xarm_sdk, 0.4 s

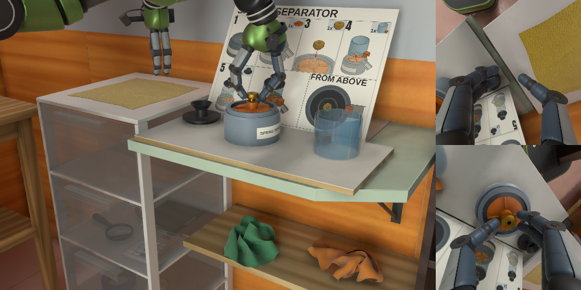R 663 19 112, -20 7 -98, -91 35 21, 29, tips 0 -24 145, 12 22 147, -12 22 146. L 573 273 137, 0 0 -100, 26 97 0, 32, tips 0 25 145, 12 -24 147, -12 -24 146. Camera 88 -741 354, 50 79 -35, 84 -54 -2
right.set_servo_cartesian([663.1, 18.8, 111.6, 168.0, -0.3, -111.2])
right.set_gripper_position(193)
right.move_thumb(0.0, -23.6, 145.2)
right.move_index(11.5, 22.1, 146.9)
right.move_middle(-11.5, 22.2, 146.3)
left.set_servo_cartesian([573.0, 273.1, 136.6, -179.8, 0.0, 164.9])
left.set_gripper_position(218)
left.move_thumb(0.0, 25.3, 145.2)
left.move_index(11.5, -23.9, 146.6)
left.move_middle(-11.5, -24.4, 146.4)

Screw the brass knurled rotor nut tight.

right.set_servo_cartesian([662.0, 17.5, 111.6, 167.9, -0.4, -118.9])
right.set_gripper_position(131)
right.move_thumb(0.0, -19.6, 145.2)
right.move_index(11.5, 17.7, 146.5)
right.move_middle(-11.5, 19.2, 146.3)
left.set_gripper_position(221)
left.move_thumb(0.0, 25.5, 145.6)
left.move_index(11.5, -24.2, 146.9)
left.move_middle(-11.5, -24.8, 146.7)
